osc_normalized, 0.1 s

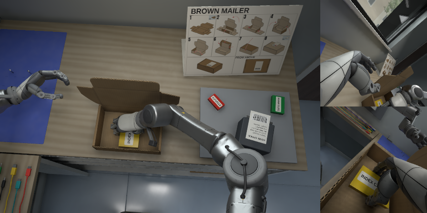R 610 17 879, 0 0 -100, 1 100 0, 74, tips 11 5 134, 25 95 136, 7 95 135, -12 95 131. L 715 249 1050, -16 -98 -14, -99 16 0, 42, tips 14 -22 134, 25 -80 135, 6 -80 135, -11 -80 131. Base. Camera 378 -117 1882, 33 2 -94, 6 -100 0

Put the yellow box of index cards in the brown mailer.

[0.000, 0.000, 0.000, 0.000, 0.000, 0.000, -0.49, -0.003, -0.010, -0.001, -0.001, 0.016, 0.000, 0.000, 0.014, 0.000, 0.000, 0.015, 0.000, 0.000, 0.000, 0.000, 0.000, 0.000, 0.000, 0.20, 0.000, 0.000, 0.000, 0.000, 0.000, 0.000, 0.000, 0.000, 0.000, 0.000, 0.000, 0.000, 0.000, 0.000, 0.000]
